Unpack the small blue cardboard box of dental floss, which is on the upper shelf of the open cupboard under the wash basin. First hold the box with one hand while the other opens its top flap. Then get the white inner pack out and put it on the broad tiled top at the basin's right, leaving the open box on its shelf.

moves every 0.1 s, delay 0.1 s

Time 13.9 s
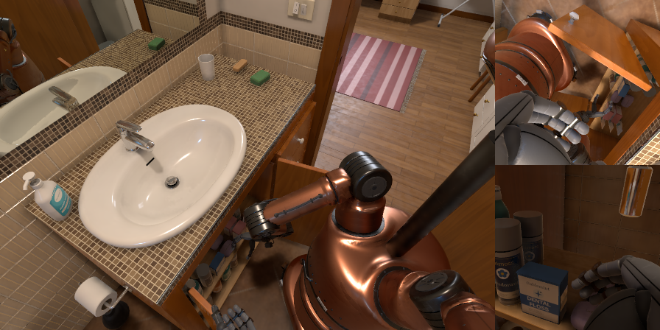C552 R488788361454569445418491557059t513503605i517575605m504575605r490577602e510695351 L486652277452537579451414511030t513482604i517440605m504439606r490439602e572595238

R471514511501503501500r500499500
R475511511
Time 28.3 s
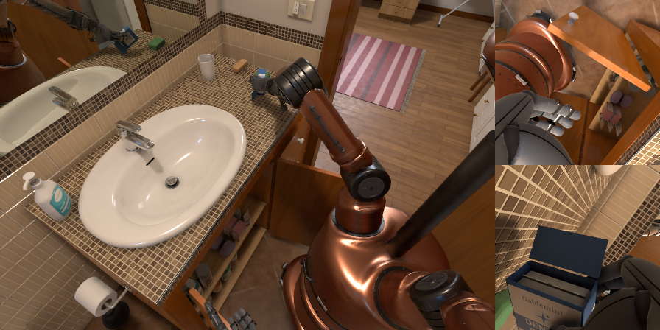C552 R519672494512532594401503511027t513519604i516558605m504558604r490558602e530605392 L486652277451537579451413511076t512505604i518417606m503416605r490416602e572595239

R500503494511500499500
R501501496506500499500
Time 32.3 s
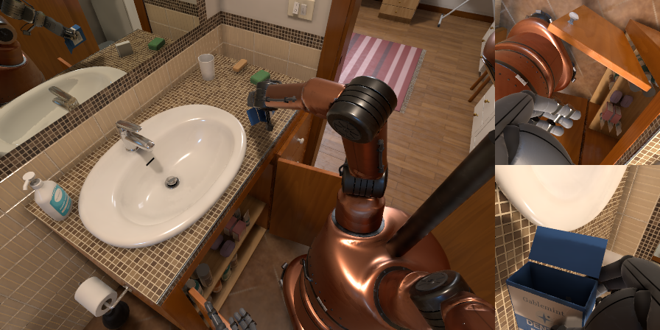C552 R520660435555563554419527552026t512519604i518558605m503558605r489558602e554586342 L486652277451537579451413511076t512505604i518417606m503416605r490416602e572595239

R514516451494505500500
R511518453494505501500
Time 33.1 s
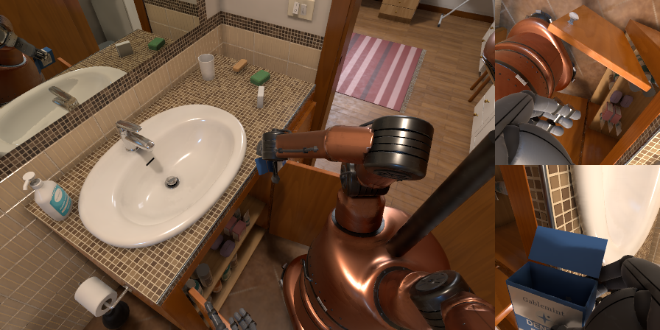C552 R525680394558573535424533557026t512519604i518558605m503558605r489558602e563590324 L486652277451537579451413511076t512505604i518417606m503416605r490416602e572595239

R494537463493503505500
R492539465493502506500
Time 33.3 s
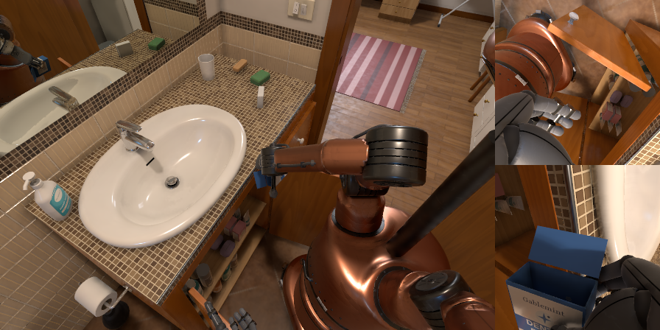C552 R523688385557577530425533557026t512519604i518558605m503558605r489558602e561593321 L486652277451537579451413511076t512505604i518417606m503416605r490416602e572595239

R491541468493502506500
R490543471492502507500
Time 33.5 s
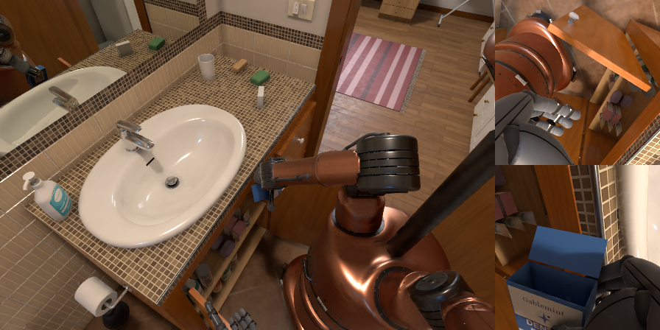C552 R521697378553580526424532557026t512519604i518558605m503558605r489558602e557596319 L486652277451537579451413511076t512505604i518417606m503416605r490416602e572595239

R489543474491502509500
R488544476491502510500
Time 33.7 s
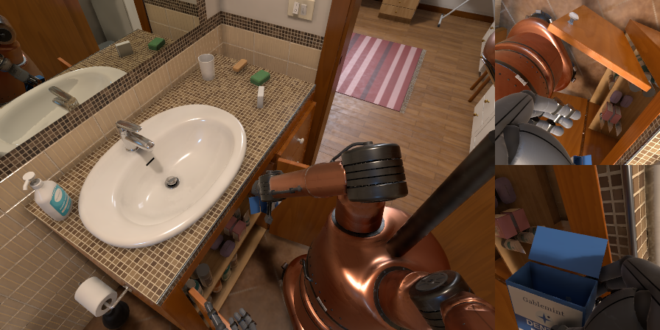C552 R518707372548585521423530556026t512519604i518558605m503558605r489558602e551599318 L486652277451537579451413511076t512505604i518417606m503416605r490416602e572595239

R487545477491502511500
R486545479491502512500
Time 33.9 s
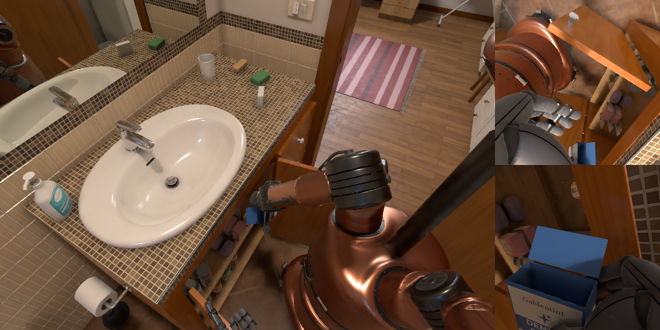C552 R515717367542590515422527556026t512519604i518558605m503558605r489558602e544604317 L486652277451537579451413511076t512505604i518417606m503416605r490416602e572595239

R486546481490502513500
R486547484489502513500
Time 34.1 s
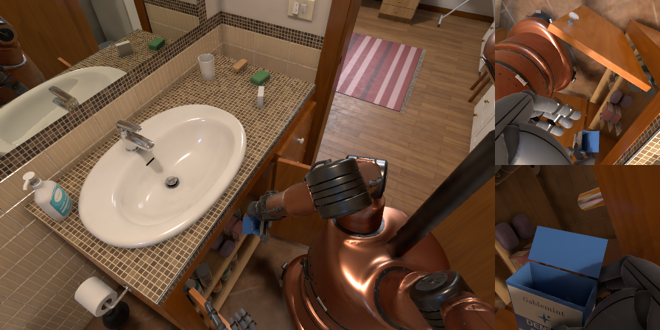C552 R511727362533594508420523556026t512519604i518558605m503558605r489558602e537610317 L486652277451537579451413511076t512505604i518417606m503416605r490416602e572595239

R486547485489502514500
R486547486488501514500
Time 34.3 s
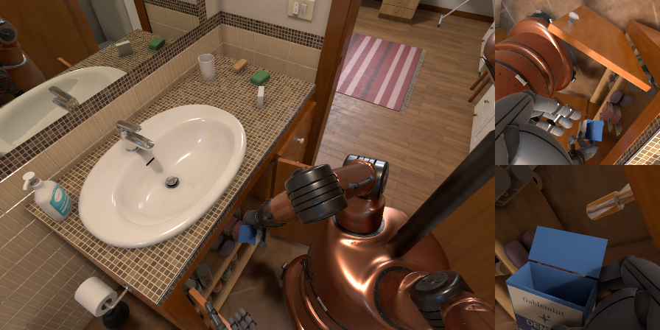C552 R508737359523597500419519555026t512519604i518558605m503558605r489558602e528617319 L486652277451537579451413511076t512505604i518417606m503416605r490416602e572595239

R487546488487501514500t501520494m501495498r501497499e462548512
R487545490487501514500e466552513
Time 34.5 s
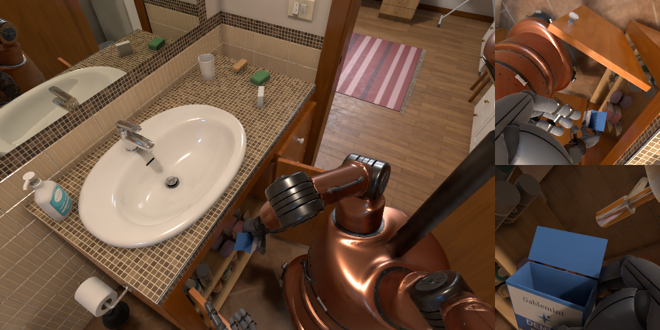C552 R504747356512599491418515555026t512519604i518558605m503558605r489558602e519628322 L486652277451537579451413511076t512505604i518417606m503416605r490416602e572595239

R487543491487501514500e470552516
R487542493486501514500e474556520
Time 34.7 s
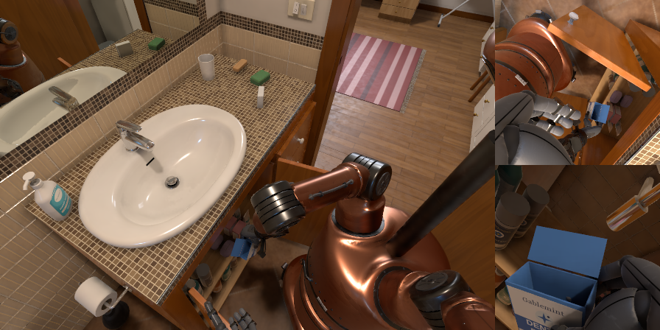C552 R500757353502598482417511554026t512519604i518558605m504558604r490558602e513639325 L486652277451537579451413511076t512505604i518417606m503416605r490416602e572595239

R488540494486500513500
R488538495486500513500
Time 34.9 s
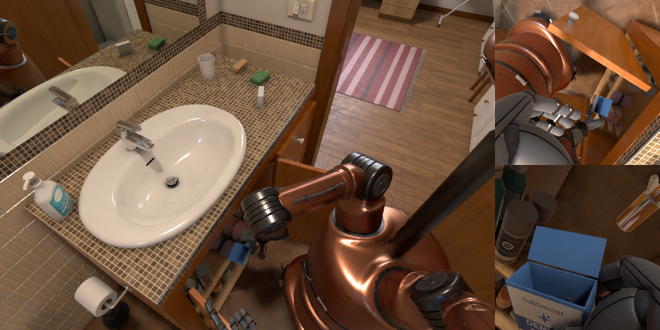C552 R497766352492596473416508554026t512519604i518558605m504558604r490558602e508651330 L486652277451537579451413511076t512505604i518417606m503416605r490416602e572595239

R488538497486500513500
R488537498486500513500
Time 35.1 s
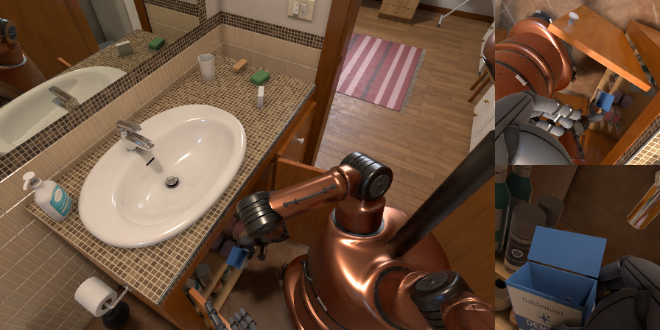C552 R494774351482591463415505553026t512519604i518558605m504558604r490558602e506663335 L486652277451537579451413511076t512505604i518417606m503416605r490416602e572595239

R488536498485500512500
R488535498485499512500e505553522
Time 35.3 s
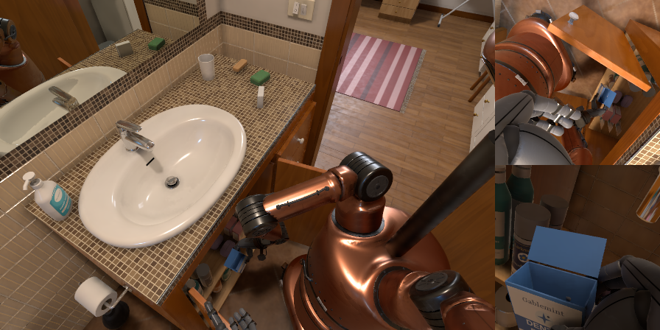C552 R491782350474585454415503553026t512519604i518558605m504558604r490558602e506675341 L486652277451537579451413511076t512505604i518417606m503416605r490416602e572595239

R486535499486499512500
R480530503489500510500
